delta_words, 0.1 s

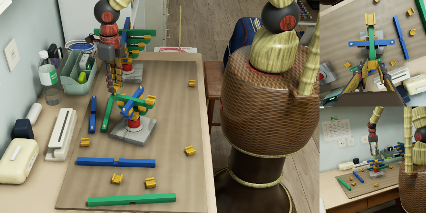R -167 737 1088, 0 100 0, -37 0 -93, 29. Camera 955, 0 61 79, 100 0 0

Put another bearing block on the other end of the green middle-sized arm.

R left 1 down 2 tipaway 0 close 28
